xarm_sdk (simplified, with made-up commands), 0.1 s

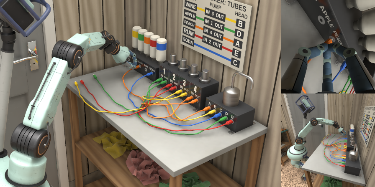R 682 298 64, 72 -3 -69, 34 -86 39, 0, tips 0 -8 147, 5 3 147, -8 2 148. Base. Camera -454 -1343 975, 51 71 -48, 82 -58 1
arm.set_servo_cartesian([681.5, 298.3, 64.4, 150.8, -37.6, 40.4])
arm.set_gripper_position(0)
arm.move_thumb(0.0, -8.5, 147.1)
arm.move_index(5.0, 2.9, 146.8)
arm.move_middle(-8.4, 1.6, 147.7)
base.move(0.0, 0.0, 0.0)

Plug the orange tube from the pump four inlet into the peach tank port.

arm.set_servo_cartesian([693.0, 300.1, 62.0, 146.9, -35.7, 42.8])
arm.move_thumb(0.0, 0.3, 143.2)
arm.move_index(-3.0, -1.8, 141.8)
arm.move_middle(3.7, -2.5, 141.6)
base.move(0.5, 0.0, -0.1)
